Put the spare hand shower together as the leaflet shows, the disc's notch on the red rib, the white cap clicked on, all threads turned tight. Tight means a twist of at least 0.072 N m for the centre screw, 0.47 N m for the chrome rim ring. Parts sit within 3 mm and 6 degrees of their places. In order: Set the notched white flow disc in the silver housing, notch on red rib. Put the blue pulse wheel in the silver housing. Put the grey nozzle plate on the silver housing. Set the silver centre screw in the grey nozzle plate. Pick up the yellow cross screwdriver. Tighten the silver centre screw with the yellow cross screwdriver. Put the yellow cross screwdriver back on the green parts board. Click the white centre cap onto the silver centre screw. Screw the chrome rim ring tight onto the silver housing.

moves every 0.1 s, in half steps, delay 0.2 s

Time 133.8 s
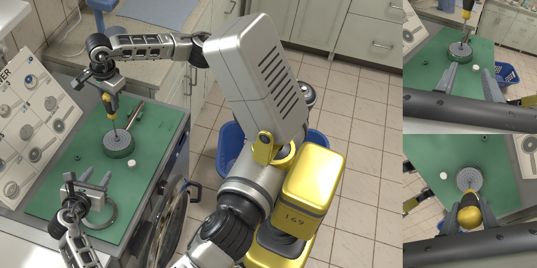C552 R435738457499600500423499563033e503699478 L433755410521534592597500478043e464746303

R502502499499618498500
R501502497497618499500
R501502497497616499500
R499502498497616499500
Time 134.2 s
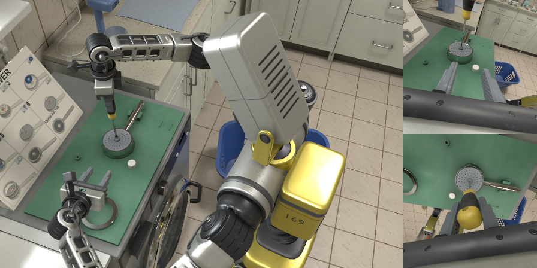C552 R435738458499600501501499600033e503700478 L433755410521534592597500478043e464746303

R499502498497618499500
R499502498497618499500
R499502498498618501500
R499502498498618501500
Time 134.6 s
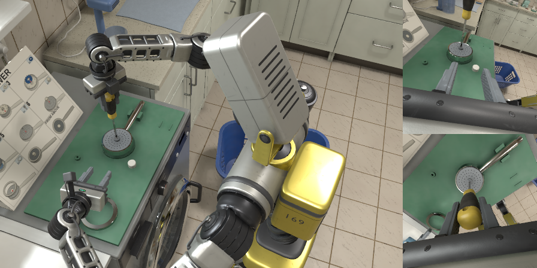C552 R436738458500600500578500562033e503700478 L433755410521534592597500478043e464746303

R497502499498618501500
R497502499497618499500
R497504499498618501500
R499502498500608500500
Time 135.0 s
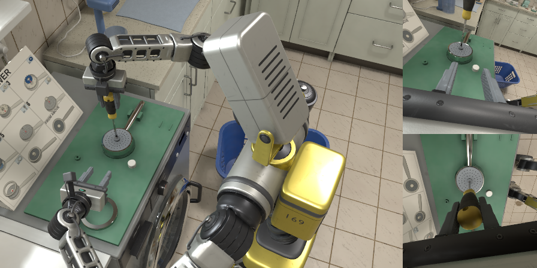C552 R436738457500600500598500478033e503700478 L433755410521534592597500478043e464746303

R497494499
R498486501500496500500
R500484500498440501500
R502492499501402502500
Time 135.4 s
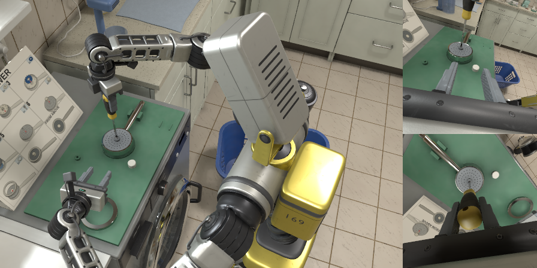C552 R435738457500600500560500420033e502699477 L433755410521534592597500478043e464746303

R500498500501388502500
R500500500500386500500
R500500500500384500500
R500500500500384500500
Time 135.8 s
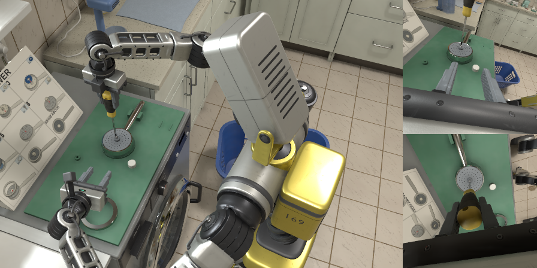C552 R435736457499600500596501471033e503698477 L433755410521534592597500478043e464746303

R500500500500386500500
R500500500501386502500
R500500500501384502500
R501500502500384500500
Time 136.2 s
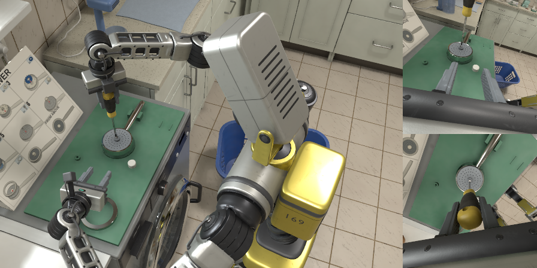C552 R435736457500600499584500555033e503698477 L433755410521534592597500478043e464746303

R500498500500386500500
R500498500500386500500
R500500500500384500500
R500500500500384500500
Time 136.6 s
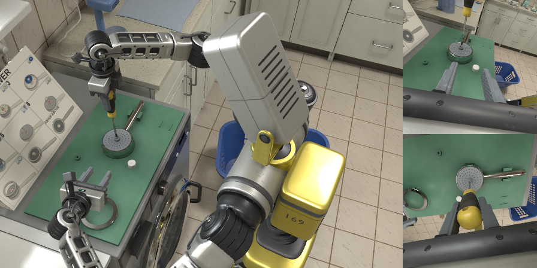C552 R435736457500600500512500599033e503698477 L433755410521534592597500478043e464746303

R500500500500384500500
R500500500500384500500
R500500500500386500500
R500498500500386500500
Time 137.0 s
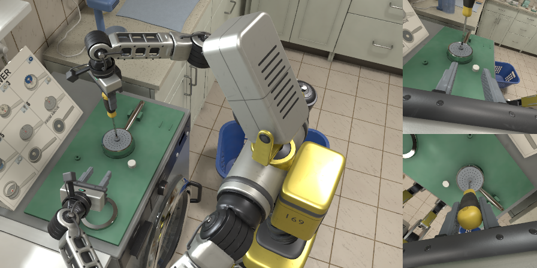C552 R435736457500600500431500573033e503698477 L433755410521534592597500478043e464746303

R500498500500384500500
R500500500500384500500
R500500500500386500500
R500500500500394500500
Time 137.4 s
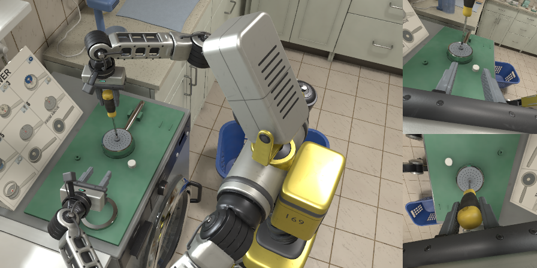C552 R435736457500600500400500494033e503698477 L433755410521534592597500478043e464746303

R500500500500432500500
hold
R500500500500496500500
hold
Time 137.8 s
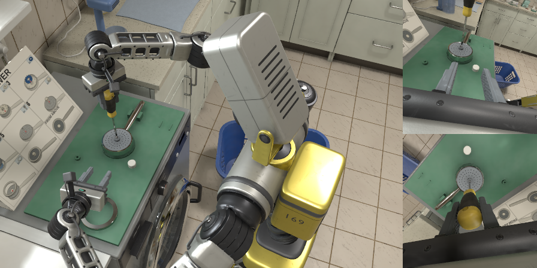C552 R435736457500600500429500430033e503698477 L433755410521534592597500478043e464746303

hold
R500508500
R500514500500508500500
R498512501500550500500
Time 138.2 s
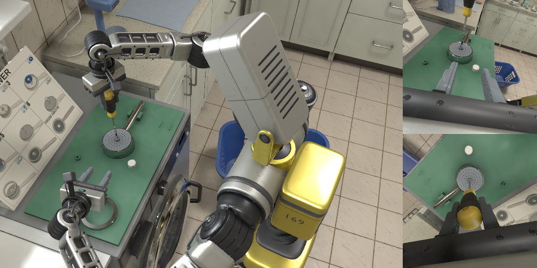C552 R435736457500600500430500428033e503698477 L433755410521534592597500478043e464746303

R500504500500594500500
R500502500500614500500
R501502502500616500500
R501502502500618500500
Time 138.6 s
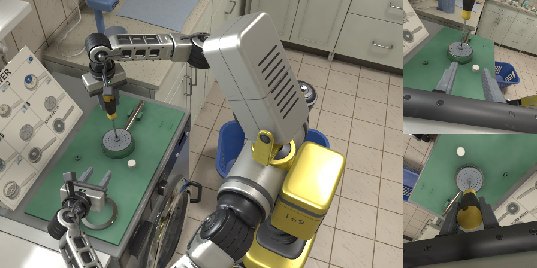C552 R435738457500600500409500458033e503699477 L433755410521534592597500478043e464746303

R500502500499618498500
R500502500499618498500
R502502499500618500500
R502502499500618500500e501508502
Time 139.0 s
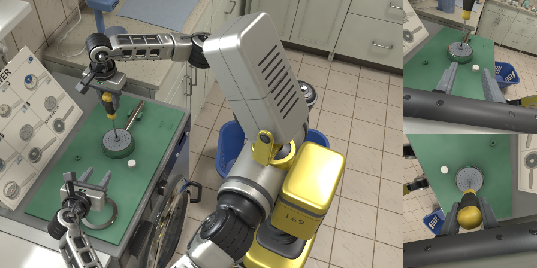C552 R435738458499600500410500544033e503699478 L433755410521534592597500478043e464746303

R502502499499618498500
R500502500499618498500
R501502497499618498500
R501502497498618501500
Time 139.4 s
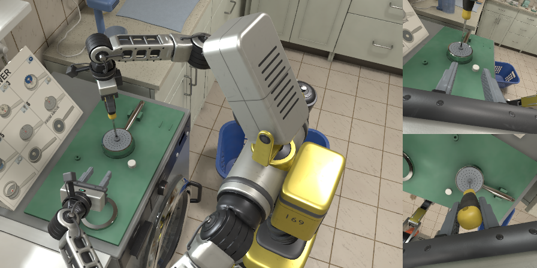C552 R435738458499600500479500598033e503700478 L433755410521534592598500478043e464746303

R501502497498616501500
R499502498497618499500
R499502498497618499500
R499502498497618499500
